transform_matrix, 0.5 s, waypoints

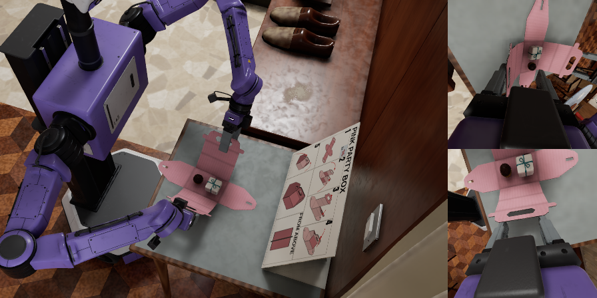R 411 -228 842, 5 49 -87, 100 -10 0, 66. L 459 30 866, -5 -50 -87, -15 -85 50, 64. Base. Camera 632 -706 2052, -13 51 -85, 94 32 5
right matrix: 0.086 0.995 0.047 0.411 0.864 -0.098 0.493 -0.228 0.495 -0.002 -0.869 0.842; gripper: 0.066
left matrix: 0.987 -0.153 -0.049 0.459 -0.157 -0.853 -0.498 0.030 0.034 0.499 -0.866 0.866; gripper: 0.064
base: 0.000 0.000 0.000

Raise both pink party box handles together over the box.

right matrix: 0.083 0.995 0.052 0.412 0.840 -0.098 0.534 -0.212 0.536 -0.001 -0.844 0.854
left matrix: 0.987 -0.154 -0.049 0.457 -0.158 -0.851 -0.500 0.014 0.035 0.501 -0.865 0.878
